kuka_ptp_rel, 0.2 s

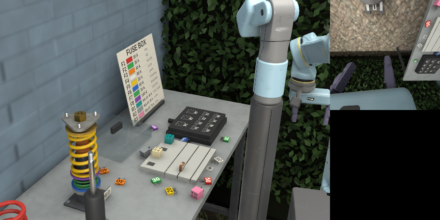R joints 1 -2 14 113 -23 81 -11, 394 75 276, 0 0 -100, 0 100 0, 72. Torso joints 394. Base. Camera -720 218 819, 88 18 -44, 21 -98 1

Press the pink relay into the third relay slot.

PTP_REL {A1 0.03, A2 -0.08, A3 -0.04, A4 0.05, A5 0.04, A6 0.00, A7 -0.08}
SET_base({forward 19.2, left -4.5, turn_left 6.45})
